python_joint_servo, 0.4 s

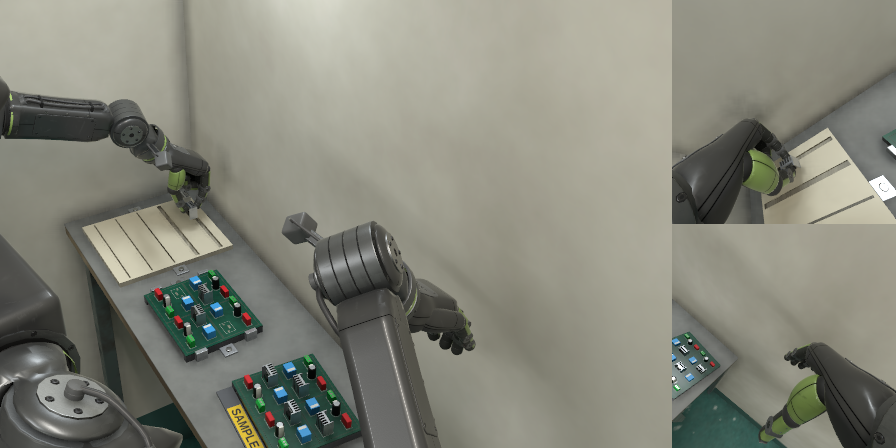R joints 65 67 -38 131 -111 97 -127, 411 -268 309, 0 0 -100, 100 0 0, 96, tips 15 -12 123, 21 106 124, 4 106 125, -13 107 122, -28 104 102. L joints 70 61 -87 74 78 -37 11, 580 412 68, -1 0 -100, -99 12 1, 3, tips 15 -33 124, 16 -59 125, 7 -45 64, -10 -42 57, -22 -41 52. Torso joints 452. Base. Camera -88 -646 940, 57 57 -59, 73 -68 6
right.servo_j([1.130, 1.162, -0.666, 2.295, -1.934, 1.702, -2.216])
right.gripper.move(0.096)
right.move_thumb(0.015, -0.012, 0.123)
right.move_index(0.021, 0.106, 0.124)
right.move_middle(0.004, 0.106, 0.125)
right.move_ring(-0.013, 0.107, 0.122)
right.move_little(-0.028, 0.104, 0.102)
left.servo_j([1.219, 1.066, -1.523, 1.299, 1.353, -0.639, 0.194])
left.gripper.move(0.003)
left.move_thumb(0.015, -0.033, 0.124)
left.move_index(0.016, -0.059, 0.125)
left.move_middle(0.007, -0.045, 0.064)
left.move_ring(-0.010, -0.042, 0.057)
left.move_little(-0.022, -0.041, 0.052)
torso.move(0.452)
base.move(0.000, 0.000, 0.000)

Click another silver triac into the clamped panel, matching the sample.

right.servo_j([1.132, 1.161, -0.666, 2.293, -1.935, 1.703, -2.217])
left.servo_j([1.204, 1.177, -1.581, 1.756, 0.926, -0.723, 0.741])
left.gripper.move(0.000)
left.move_thumb(0.016, -0.048, 0.119)
left.move_index(0.018, -0.043, 0.119)
left.move_middle(0.007, -0.045, 0.063)
left.move_ring(-0.010, -0.043, 0.056)
left.move_little(-0.022, -0.042, 0.051)
